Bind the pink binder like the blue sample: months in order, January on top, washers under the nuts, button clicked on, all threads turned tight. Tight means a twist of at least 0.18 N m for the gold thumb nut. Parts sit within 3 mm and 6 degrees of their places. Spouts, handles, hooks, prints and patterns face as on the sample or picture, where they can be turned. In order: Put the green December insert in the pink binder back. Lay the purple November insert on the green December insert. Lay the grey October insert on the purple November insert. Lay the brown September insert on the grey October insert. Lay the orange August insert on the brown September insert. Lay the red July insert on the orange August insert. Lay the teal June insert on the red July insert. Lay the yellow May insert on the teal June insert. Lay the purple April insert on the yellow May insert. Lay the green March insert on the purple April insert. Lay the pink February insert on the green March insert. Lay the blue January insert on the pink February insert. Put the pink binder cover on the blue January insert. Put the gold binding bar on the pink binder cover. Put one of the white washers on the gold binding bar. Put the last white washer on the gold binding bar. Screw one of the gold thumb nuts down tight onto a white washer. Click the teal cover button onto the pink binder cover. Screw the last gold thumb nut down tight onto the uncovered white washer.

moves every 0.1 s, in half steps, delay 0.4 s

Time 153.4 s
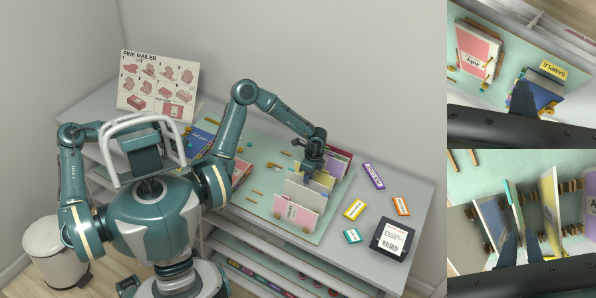C544 R584778496500600500555500583016e520687513 L462775527532591527410520539000e379709479

R500500500500500500484
hold
hold
hold
hold
hold
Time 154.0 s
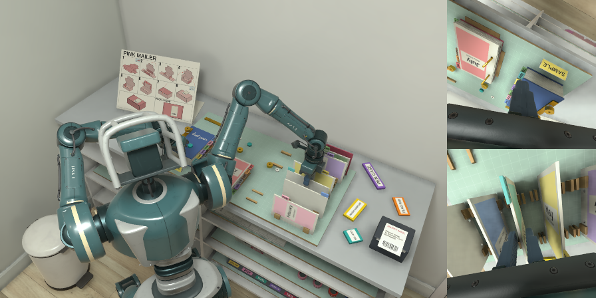C544 R584779496500600500555500583011e521688513 L462775527532591527410520539000e379709479

R498484501
R497466502
R495436503e468500516
R493412504
R493394507
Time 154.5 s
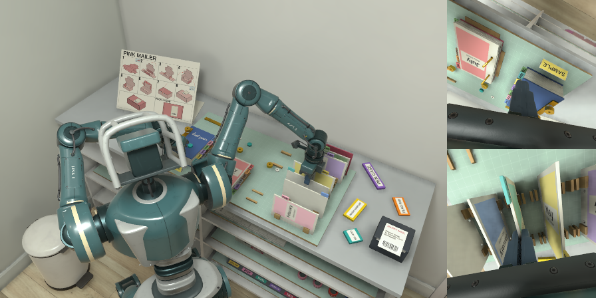C544 R584778496500600500555500583003e520687513 L462775527532591527410520539000e379709479

R492392506
R492398506e470482487
R493408507
R488432508504496502500e484490494
R483456511509492503500e487496502
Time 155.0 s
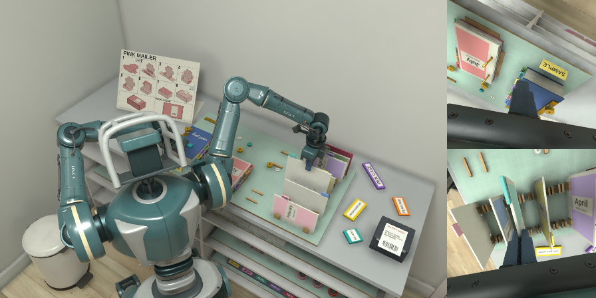C544 R582755497500600500555500583003e511685515 L462775527532591527410520539000e379709479

R472472519517484503500e479488490
R460476524522478505500
R451478527527474504500
R449482529528472506500
R447492528528472506500
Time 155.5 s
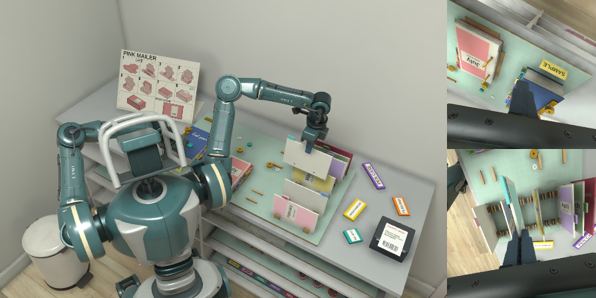C544 R578739500498600506550495586003e505682513 L462775527532591527410520539000e379709479

R447502528528474506500e472490487
R444508527528474506500e475494490
R445514529528472506500
R447518525528472506500
R448524522528474506500e492492484
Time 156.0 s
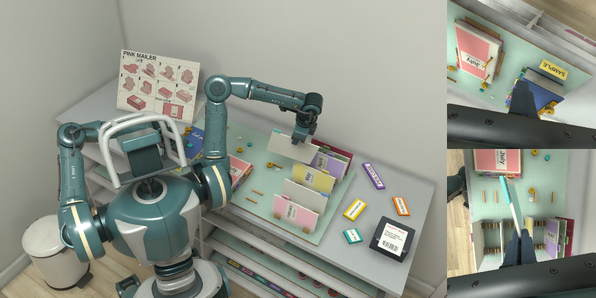C544 R564736507489595529528475592003e497676505 L462775527532591527410520539000e379709479

R449532521528474506500e501498497
R452536522528472506500
R454538518528472506500e518494488
R456540517528472506500e524502503
R458542516528474506500e532508512
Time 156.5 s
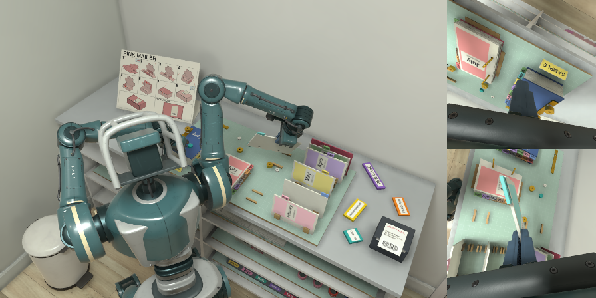C544 R550742513475584548508453588003e493674501 L462775527532591527410520539000e379709479

R459542515527474504500e538512518
R461542514527472504500e546508508
R461542514528472506500e553512511
R463542513528472506500e557520518
R463542510528474506500e559520514
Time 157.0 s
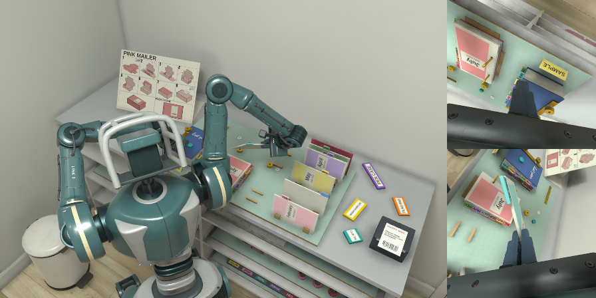C544 R539752518457569559490432573003e500675502 L462775527532591527410520539000e379709479

R463542510528474506500e561528520
R463542510528472506500e561532520
R462542511527472504500e558536519
R462542511527474504500e553542525
R463540510527474504500e550542522
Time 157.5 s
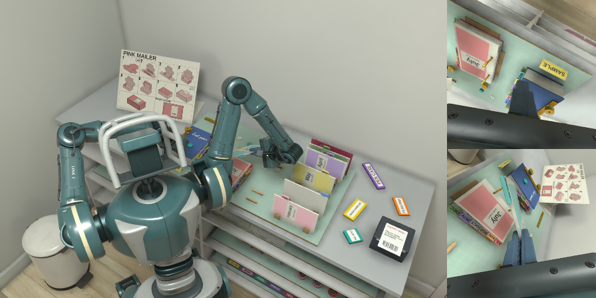C544 R528764521439550561479415549003e515680506 L462775527532591527410520539000e379709479

R465538509524476503500
R473528506518482502500
R482516502511488502500
R491508501506494501500
R498502501
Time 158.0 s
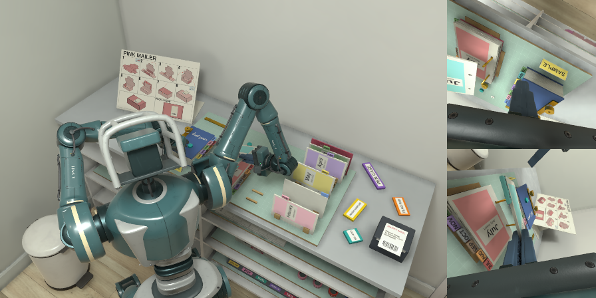C544 R518775524422533554474406521003e530690511 L462775527532591527410520539000e379709479

hold
hold
hold
R499506498
R499512498498498501500
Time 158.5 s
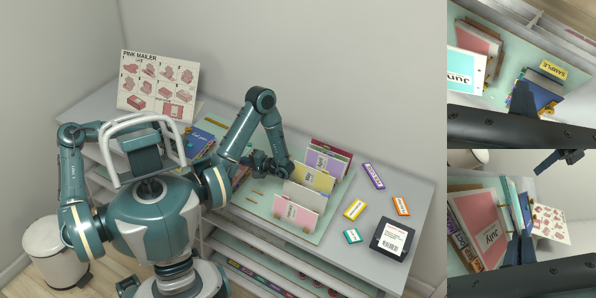C544 R516777524419530551474405515003e533692511 L462775527532591527410520539000e379709479

R498514501497498499500e502512511
R498514501496500498500e492510517
R498514501497500495500e487510520
R498510501497500495500e488508518
R500506500e492506513
hold
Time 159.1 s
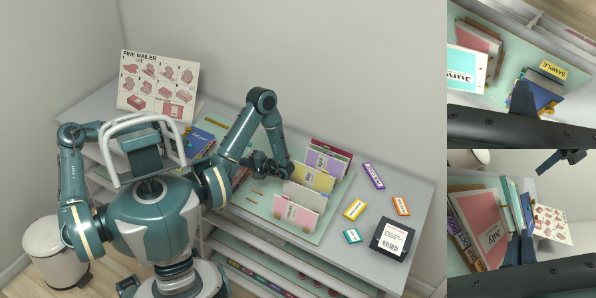C544 R516780524419531550474405516003e533694513 L462775527532591527410520539000e379709479

hold
hold
R498508501498500497500
R498520501494500492519
R499530498490500485500
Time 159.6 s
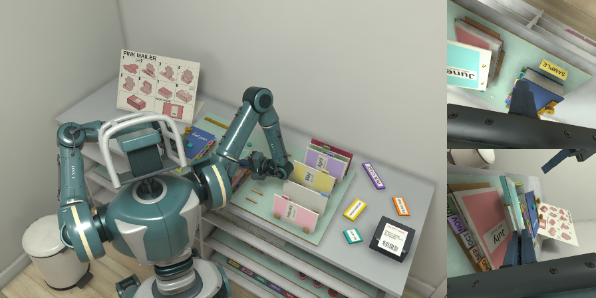C544 R516782524420534549471406518003e531696516 L462775527532591527410520539000e379709479

R504536495487500480500
R509538492486500478500
R515538490487502480500
R522526486489502483500
R527510482492500488494
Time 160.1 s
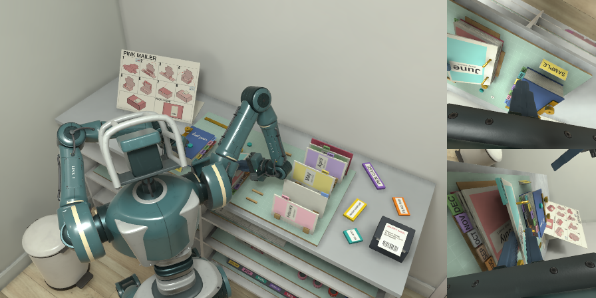C544 R516787524424545547462410523022e528696518 L462775527532591527410520539000e379709479

R526494488492504491500
R523482495488512493500
R523468502485520495500
R525456505481526496500
R530452506479530497500
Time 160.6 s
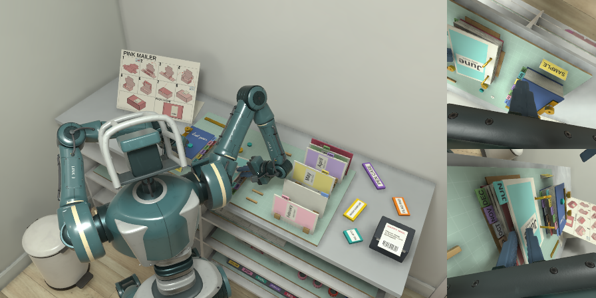C544 R521792521432559544451419532016e525696520 L462775527532591527410520539000e379709479

R534454504479532497500
R537458502478532495500
R542460501478532495500
R543460500478530495500
R546464496479530497500
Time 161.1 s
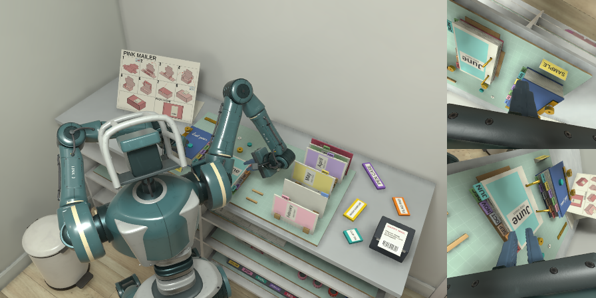C544 R529781522445569547458429556016e511690520 L462775527532591527410520539000e379709479

R547468495479532497500
R551472493478532495500
R552472492478532495500
R552474492478532495500
R554478491478530495500
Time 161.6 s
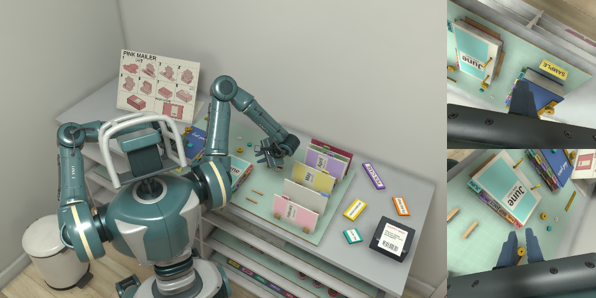C544 R540771521462580546475444579016e501690522 L462775527532591527410520539000e379709479

R554482491478530495500
R554484488478532495500
R556486487478532495500
R558490486480532494500
R561492486480532494500
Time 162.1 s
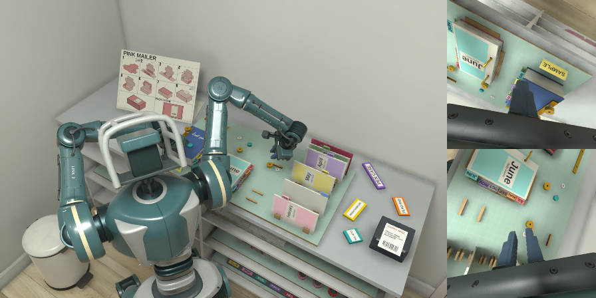C544 R554764519478590536498462593016e499695526 L462775527532591527410520539000e379709479

R562496485478532495500
R561498484478530495500
R559504485478530495500
R558508486478532495500
R553514486480530494500
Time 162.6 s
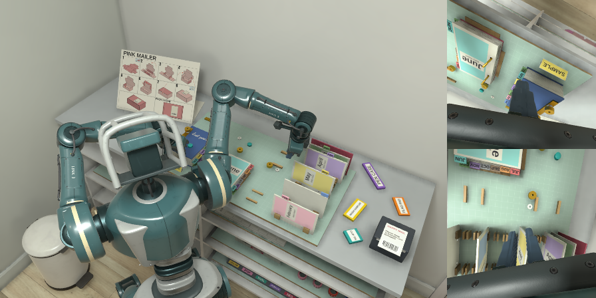C544 R570762516491597522525481595016e505702531 L462775527532591527410520539000e379709479

R549514487481528496500
R537510490486520497500
R523508495492512498500
R509504496496506498500
hold
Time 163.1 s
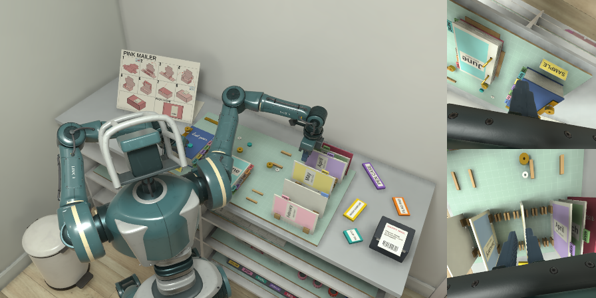C544 R584764512498600504550497587016e514711534 L462775527532591527410520539000e379709479

hold
hold
R507514496
R514530493
R519548490e521508496
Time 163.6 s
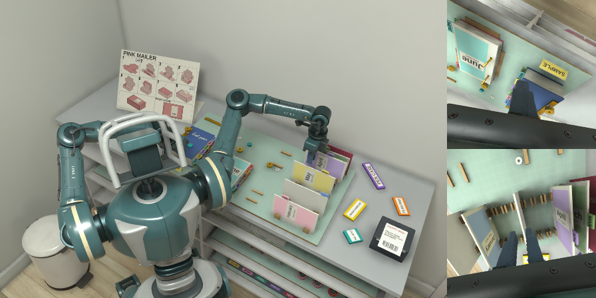C544 R588765511500600500555500584016e516713534 L462775527532591527410520539000e379709479

R521556488
R514552488
R509540492
R505522497
hold
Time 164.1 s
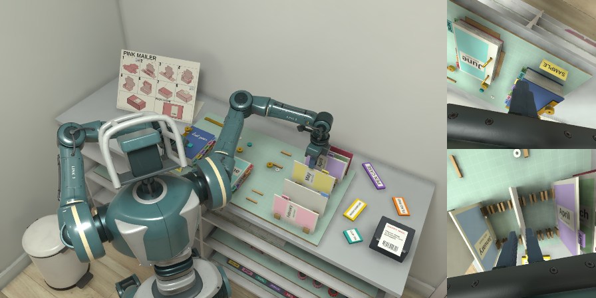C544 R591774510500600500555500584016e520715534 L462775527532591527410520539000e379709479

hold
R500498500500500500484
hold
hold
hold
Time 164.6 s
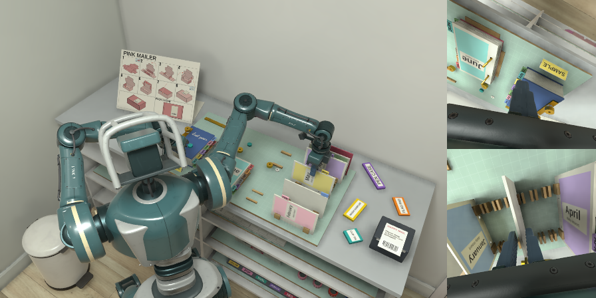C544 R593779509500600500555500584016e522717534 L462775527532591527410520539000e379709479

hold
hold
R498486501
R497468502
R493438504
R494412506
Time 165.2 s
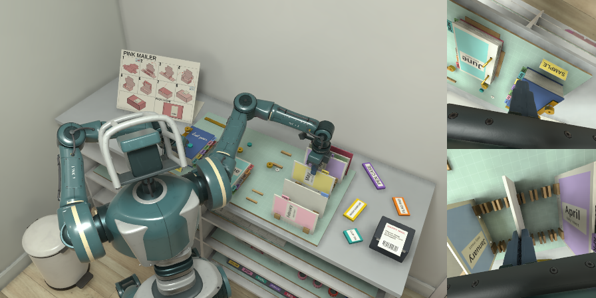C544 R593779509500600500555500584003e522717534 L462775527532591527410520539000e379709479

R493396507e489468491
R492394506e491464487
R492398506e495464484
R492406506e493456478
R487430506498504504500e488450474
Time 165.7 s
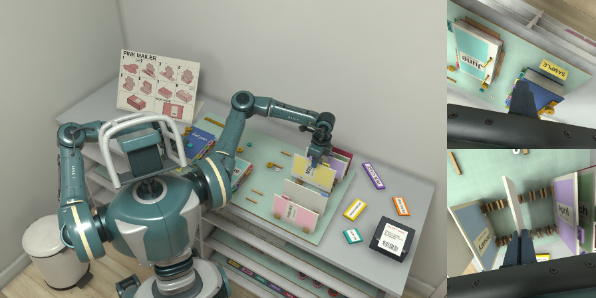C544 R591764509500600500555500584003e520712532 L462775527532591527410520539000e379709479

R480454506498508508500e486454476
R467470508498514516500e487464480
R453476512495520522500e485468481
R442478514495524525500e481466479
R439482514494526528500e481462474
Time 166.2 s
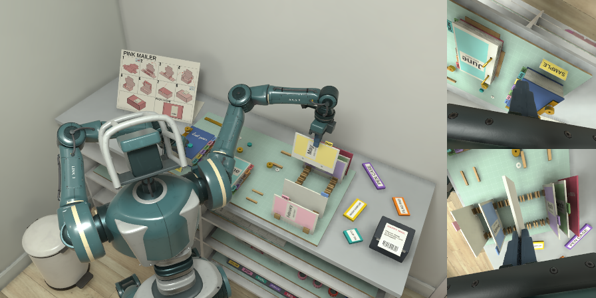C544 R588741511498600499556502583003e517701527 L462775527532591527410520539000e379709479

R437490513494526528500e481462474
R435500514494526528500e479464475
R432508513494526528500e478468474
R434512512495526529500e482472476
R437518510495526529500e486480483
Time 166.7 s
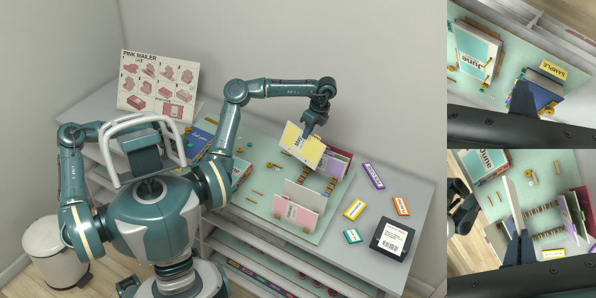C544 R575735514477597498570518569003e512692521 L462775527532591527410520539000e379709479

R440526511494526528500e489484483
R442532510494526528500e493488486
R443534509494528528500e498486482
R446538509494528528500e502492492
R449540510494526528500e504502502
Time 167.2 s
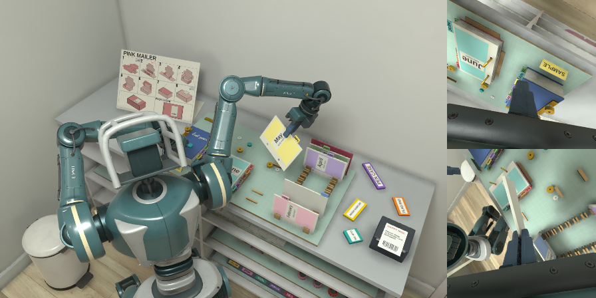C544 R558739516453588501577540550003e508685515 L462775527532591527410520539000e379709479

R452542508494526528500e511498495
R455542508494526528500e517496489
R455542508494526528500e519502497
R458542509494526528500
R459542508494528528500
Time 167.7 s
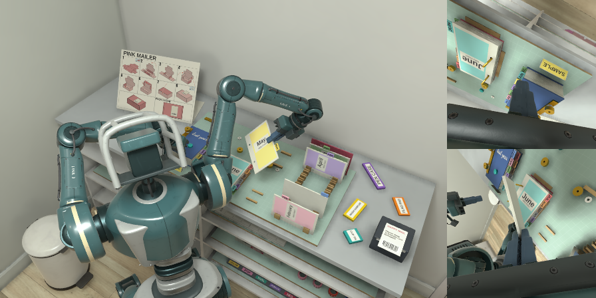C544 R543749519434574511574561528003e508684513 L462775527532591527410520539000e379709479

R461544506494528528500
R459542508496526527500
R461542509495526525500
R462542508493526526500
R462542508494526528500
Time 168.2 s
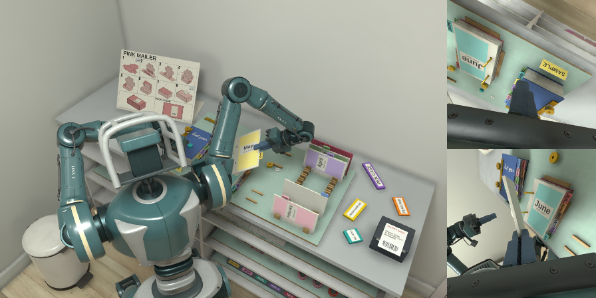C544 R531760521421556525560580507003e514687515 L462775527532591527410520539000e379709479

R461540509494526528500e543522500
R462536508494524523500
R473528506497518517500
R483518504498510511500
R494508502499504506500
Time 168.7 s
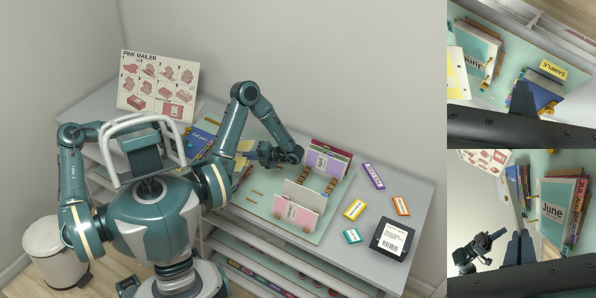C544 R521772523418538543538592491003e524693517 L462775527532591527410520539000e379709479

hold
R500500500
hold
hold
R500506500500502500500
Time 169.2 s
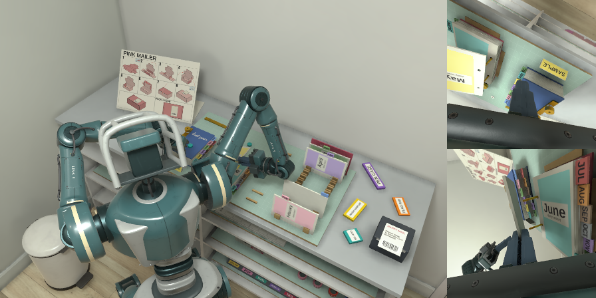C544 R516777524419530551525595484003e529696518 L462775527532591527410520539000e379709479

R500510500502502499500
R500514500501502497500
R500514500498500497500
R498514501497500495500
R498510501
R498506501499500498500
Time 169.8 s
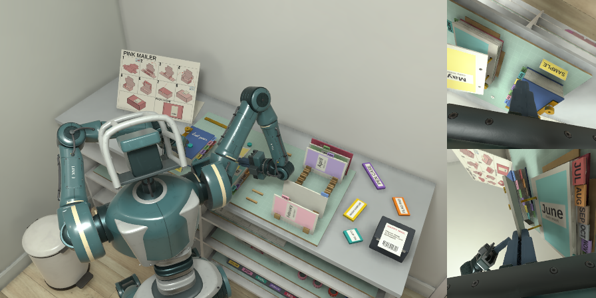C544 R516779524420530552526595485003e530697518 L462775527532591527410520539000e379709479

R500502500
hold
hold
R498508501498500497500
R498520501494500492519
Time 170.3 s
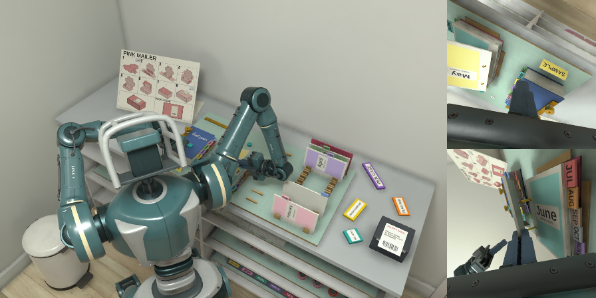C544 R515782524421533551529594483003e529698518 L462775527532591527410520539000e379709479

R501528497490500485500
R503532493485500481500
R508534490485498481500
R515534490486498483500
R524522486490500485500
R529506483494500487494
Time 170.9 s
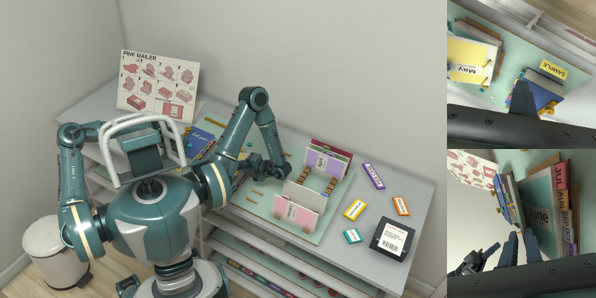C544 R516787524425544549538590477022e526698520 L462775527532591527410520539000e379709479

R528492489497494488500
R525480498498486487500
R526466507502478484500
R531456511504474481500
R538454514506470480500
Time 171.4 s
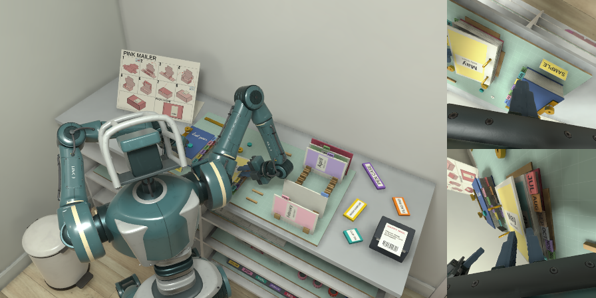C544 R522791521431557543550582471016e523699523 L462775527532591527410520539000e379709479

R542454513505470478500e466478491
R545458511505470478500
R547460510506470480500
R552464509506468480500
R556466509505468478500
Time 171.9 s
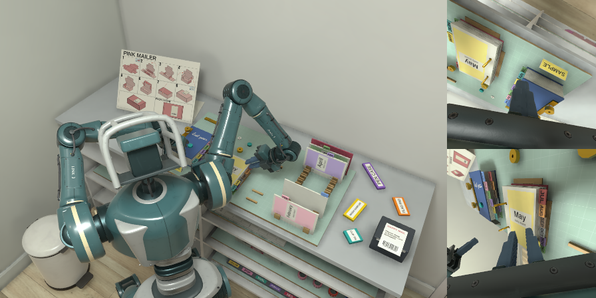C544 R529781523432567530567573486016e514694523 L462775527532591527410520539000e379709479

R559470506505470478500
R562472507505470478500e509494492
R562474507506470480500
R565476508506470477500
R568480505506470477500
